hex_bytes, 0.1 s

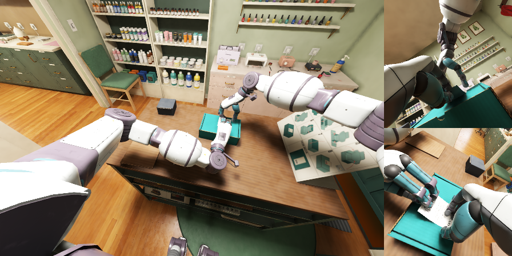R 229 557 568, 16 97 -15, -94 20 29, 28, tips 22 33 153, 30 82 154, 6 80 153. L 189 551 497, 22 52 82, -14 85 -51, 0, tips 22 -50 152, 29 -67 153, 5 -68 154. Base. Head 14 49. Camera 661, 0 75 66, 100 0 0

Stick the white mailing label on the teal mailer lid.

800800800800800800B9D8008008008008008008018108027FE7FC7FF800800800FFF800800800800800800800800800800800800800800
